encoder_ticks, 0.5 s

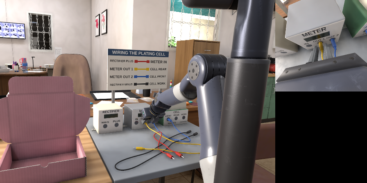R joints 7 28 85 16 21 -20, 663 -48 52, 74 1 -68, 2 -100 0, 22. Torso joints 218. Base. Camera -258 402 396, 90 -39 -18, -39 -92 3
2124,2363,3013,2229,2289,1819,22,218,0,0,2048

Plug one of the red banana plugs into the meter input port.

2125,2334,3019,2204,2310,1848,22,218,0,0,2048
